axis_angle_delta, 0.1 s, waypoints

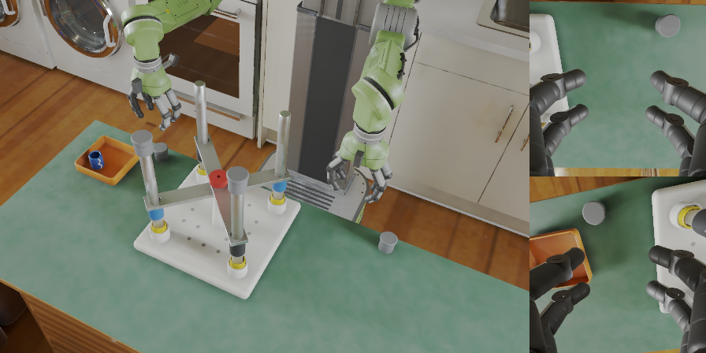R 582 -228 203, -1 0 -100, 16 99 0, 56, tips 19 -36 146, 18 35 147, -18 36 146, -18 -36 146. L 589 291 229, 0 0 -100, 0 100 0, 56, tips 19 36 147, 18 -36 146, -18 -37 146, -18 36 146. Base. Camera 1374 427 1081, -62 -28 -74, -45 89 4

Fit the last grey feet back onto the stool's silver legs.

right position: -3.3 -2.7 -9.3; rotation: 0.00 -0.07 -1.00 2.5; gripper: 5.6; thumb: 0.0 0.0 0.0; index: 0.0 0.0 0.0; middle: 0.0 0.0 0.0; ring: 0.0 -0.1 0.0
left position: -3.1 6.0 -8.2; rotation: 0.50 -0.21 0.84 0.7; gripper: 5.6; thumb: 0.0 0.1 -0.1; index: 0.0 0.0 0.0; middle: 0.0 0.0 0.0; ring: 0.0 0.1 0.0
base: -0.1 0.0 0.0
